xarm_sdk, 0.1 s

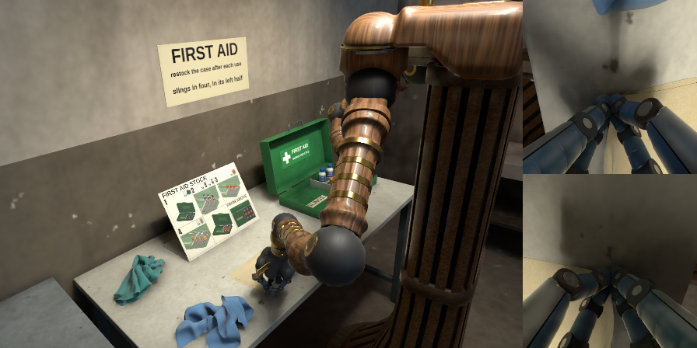R 304 -58 830, 26 -2 -96, -63 76 -19, 1, tips 0 -10 180, 9 -1 183, 2 10 181, -11 -1 180. L 341 350 838, 24 -3 -97, 73 66 16, 1, tips 0 9 181, 8 -1 183, 0 -11 180, -11 1 180. Base. Camera -231 1122 1678, 56 -73 -40, -81 -59 -5
right.set_servo_cartesian([303.8, -58.2, 830.4, -169.1, 10.9, -138.2])
right.set_gripper_position(2)
right.move_thumb(0.0, -9.7, 179.6)
right.move_index(9.2, -0.8, 183.1)
right.move_middle(2.0, 10.4, 181.0)
right.move_ring(-10.6, -1.0, 180.4)
left.set_servo_cartesian([341.3, 350.1, 837.7, 170.4, 10.5, 130.1])
left.set_gripper_position(4)
left.move_thumb(0.0, 9.0, 180.9)
left.move_index(7.8, -1.3, 182.8)
left.move_middle(-0.3, -11.4, 180.0)
left.move_ring(-10.9, 1.2, 180.0)
base.move(0.0, 0.0, 0.0)

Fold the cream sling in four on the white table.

right.set_servo_cartesian([303.6, -58.2, 832.0, -169.1, 10.9, -138.2])
right.set_gripper_position(0)
right.move_thumb(0.0, -8.7, 173.6)
right.move_index(-2.8, 0.2, 171.1)
right.move_middle(0.0, 3.4, 172.0)
right.move_ring(-5.6, 0.0, 173.4)
left.set_servo_cartesian([341.1, 350.1, 838.9, 170.3, 10.6, 130.1])
left.set_gripper_position(0)
left.move_thumb(0.0, 6.0, 174.9)
left.move_index(-4.2, -0.3, 172.8)
left.move_middle(-0.3, -2.4, 170.0)
left.move_ring(-1.9, 0.2, 170.0)
